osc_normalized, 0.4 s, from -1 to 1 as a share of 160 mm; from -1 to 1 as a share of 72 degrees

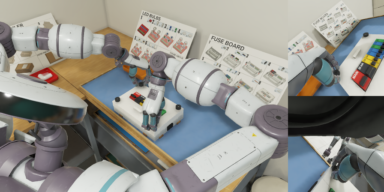R 556 -90 97, 0 3 -100, -100 5 0, 19, tips 22 38 154, 34 77 155, 9 77 154. L 779 92 99, 0 2 -100, -73 68 1, 19, tips 21 -38 153, 34 -78 154, 9 -78 154. Camera -44 -398 824, 66 38 -65, 46 -89 -6

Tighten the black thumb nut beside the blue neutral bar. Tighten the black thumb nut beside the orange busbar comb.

[0.003, 0.001, -0.005, -0.002, 0.002, 0.147, 1.00, 0.009, 0.108, -0.031, -0.010, -0.054, -0.017, -0.005, -0.050, -0.017, -0.003, -0.002, -0.005, 0.001, 0.001, 0.092, 0.98, 0.006, -0.107, -0.030, -0.007, 0.064, -0.012, -0.002, 0.057, -0.020]
